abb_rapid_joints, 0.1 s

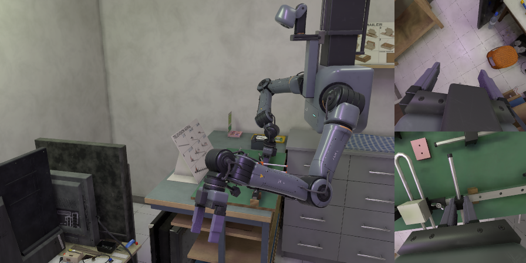R joints 75 62 -122 137 -59 -45 -10, 240 -272 75, 14 -4 -99, -25 -97 0, 19. L joints 21 29 17 90 9 -98 -2, 524 622 243, 21 42 -88, 53 -81 -27, 94. Torso joints 533. Base. Camera 473 1399 769, 8 -96 -28, -100 -8 -2
T_ROB_R: MoveAbsJ [75.3,62.5,-122.0,137.3,-59.3,-44.7,-9.7], vmax, fine, tool0;
T_ROB_R: g_MoveTo 19.0;
T_ROB_L: MoveAbsJ [21.4,29.0,16.8,90.2,8.9,-98.5,-2.4], vmax, fine, tool0;
T_ROB_L: g_MoveTo 94.0;
Set_torso [533.1];
Set_base [0.0,0.0,0.0];

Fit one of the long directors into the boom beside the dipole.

T_ROB_R: MoveAbsJ [76.4,62.4,-120.8,135.3,-60.4,-37.7,-10.4], vmax, fine, tool0;
T_ROB_R: g_MoveTo 0.0;
T_ROB_L: MoveAbsJ [21.5,29.0,16.8,90.1,8.9,-98.5,-2.5], vmax, fine, tool0;
